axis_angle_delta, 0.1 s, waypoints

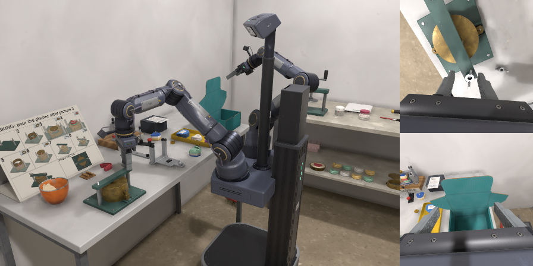R 274 -280 334, 82 0 -57, 0 -100 0, 110. L 320 560 117, 1 2 -100, 87 -49 0, 45. Base. Camera -522 1384 677, 49 -80 -35, -85 -52 -1

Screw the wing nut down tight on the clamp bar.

right position: 0.0 0.0 0.0; rotation: -0.24 0.21 -0.95 0.5
left position: -2.4 -1.0 0.0; rotation: -0.90 0.43 0.08 0.8
base: 0.0 0.0 0.0
